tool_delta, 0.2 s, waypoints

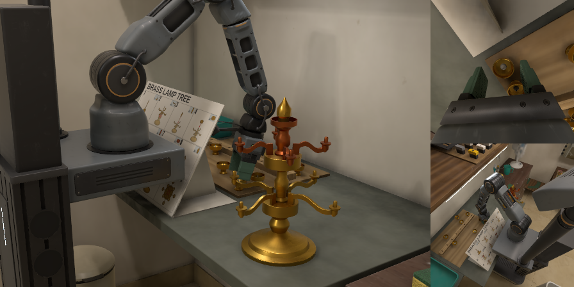R 70 470 1361, -25 97 -6, -24 0 97, 62. Base. Camera 533, 0 28 96, 100 -1 0

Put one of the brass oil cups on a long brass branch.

R495500517 B500500500
